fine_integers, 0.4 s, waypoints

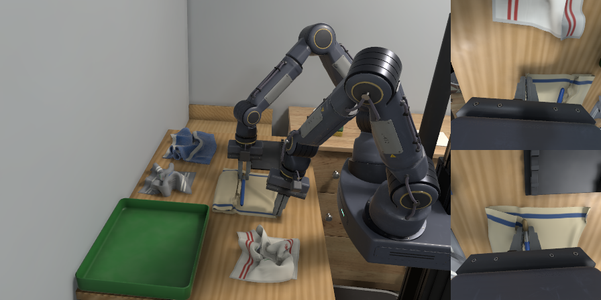R 489 -65 14, 1 0 -100, -100 -5 0, 12. L 375 126 20, 21 0 -98, 98 -1 21, 2. Base. Camera 418 1105 706, 10 -88 -46, -99 -13 2
48868,-6513,1413,-22693,21684,-67,1156,37497,12558,1962,21200,20993,2247,198,0,0,0

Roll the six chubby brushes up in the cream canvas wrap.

48601,-6588,2466,-22705,21685,-41,693,37509,12544,1960,21197,20990,2243,0,-2,8,1
